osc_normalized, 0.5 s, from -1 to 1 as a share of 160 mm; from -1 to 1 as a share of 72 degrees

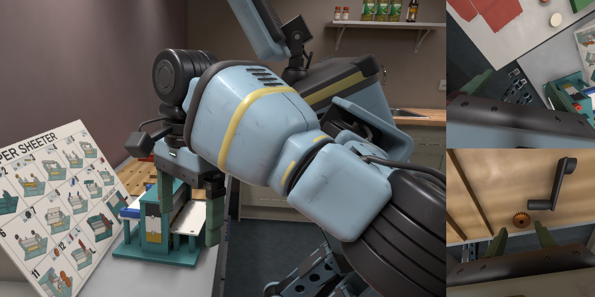R 359 -391 57, -15 0 -99, 4 -100 0, 56. L 329 418 240, 0 0 -100, 70 -71 0, 110. Base. Camera 256 834 471, 5 -96 -27, -100 -6 3

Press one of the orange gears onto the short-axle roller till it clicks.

[-0.005, -0.006, -0.044, 0.002, -0.003, 0.000, -0.03, 0.000, 0.000, 0.000, 0.000, 0.000, 0.000, -1.00, 0.000, 0.000, 0.000]
